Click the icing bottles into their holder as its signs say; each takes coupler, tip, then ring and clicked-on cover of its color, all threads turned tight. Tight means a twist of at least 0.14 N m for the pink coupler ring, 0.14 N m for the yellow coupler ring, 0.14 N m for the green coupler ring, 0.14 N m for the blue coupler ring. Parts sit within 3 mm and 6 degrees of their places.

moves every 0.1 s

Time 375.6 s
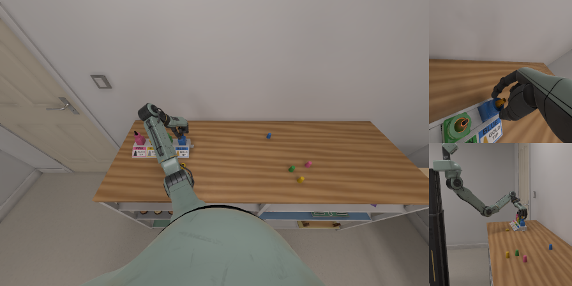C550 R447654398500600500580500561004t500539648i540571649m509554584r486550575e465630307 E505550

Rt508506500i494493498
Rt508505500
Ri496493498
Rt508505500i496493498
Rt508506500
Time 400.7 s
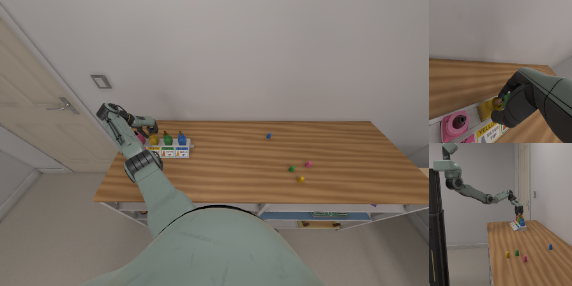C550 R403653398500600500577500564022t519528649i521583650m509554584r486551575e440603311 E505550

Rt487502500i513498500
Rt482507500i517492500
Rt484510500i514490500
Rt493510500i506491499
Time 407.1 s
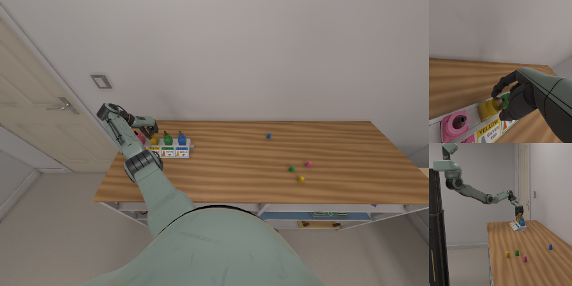C550 R403653398500600500577500564006t499538649i541573650m509554584r486551575e440603311 E505550

R500500500t508510500i493489498
Rt508504500i494492498
Rt509503500i494493497
Rt510503500i493494497
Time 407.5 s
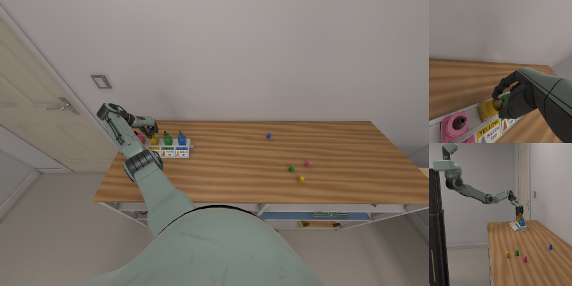C550 R403653398500600500577500564005t502539649i538573650m509554584r486551575e439603311 E505550

Rt511503499i492494497
Rt513504498i491494497
Rt513505498i491493497
Rt513507498i492492497
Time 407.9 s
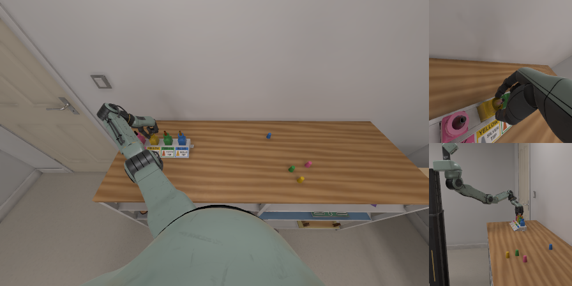C550 R403653398500600500577500564014t511533649i528578650m509554584r486551575e439603311 E505550

Rt511509498i494491497
Rt509510498
Rt503497500i498503500
Rt501495500i499505500
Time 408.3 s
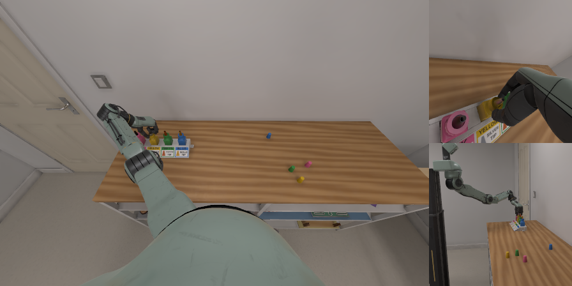C550 R403653398500600500577500564017t518530649i521580650m509554584r486551575e439603311 E505550

Rt499496500i502504500
Rt492499500i509501500
Rt484504500i515496500
Rt482509500i517491500
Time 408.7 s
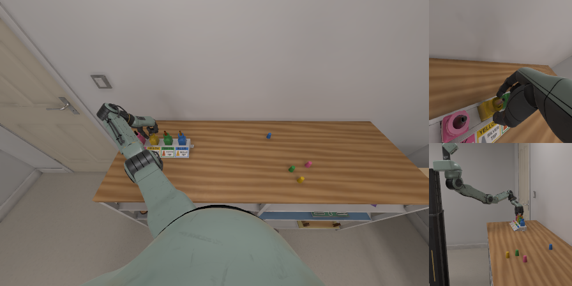C550 R403653398500600500577500564021t510528649i530582650m509554584r486551575e440603311 E505550

Rt487510499i511491499
Rt498510499i503491499
Rt506511499i496490498
Rt509510500i493489498
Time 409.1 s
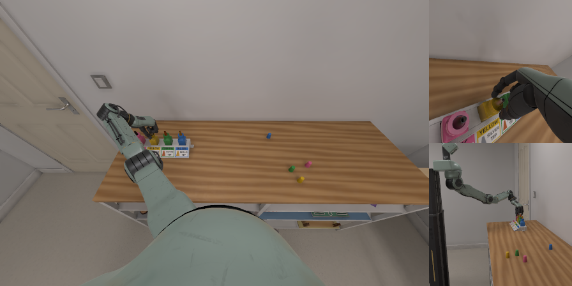C550 R403653398500600500577500564005t499539649i541572649m509554584r486551575e440603311 E505550

Rt508505500i494492498
R500501499t508504500i494493498
Rt509503500i493494498
Rt510503499i492495497
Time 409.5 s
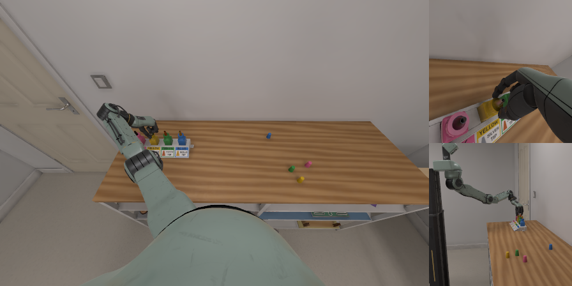C550 R403653398500600500577500564006t503539649i536573650m509554584r486551575e439603311 E505550

Rt512504499i492494497
Rt513505498i492494497
Rt513506498i492493497
Rt512508498i493492497
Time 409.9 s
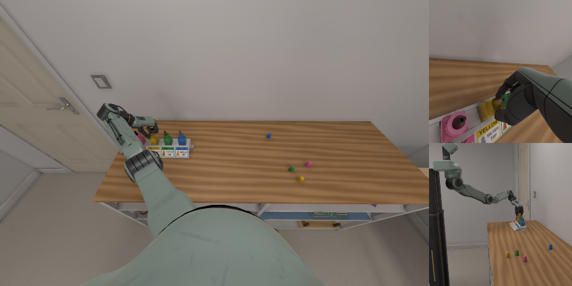C550 R403653398500600500577500564015t513532649i526578650m509554584r486551575e439603311 E505550

Rt510509498i495491498
Rt504498500i497502500
Rt502495500i499504500
Rt500495500i500505500
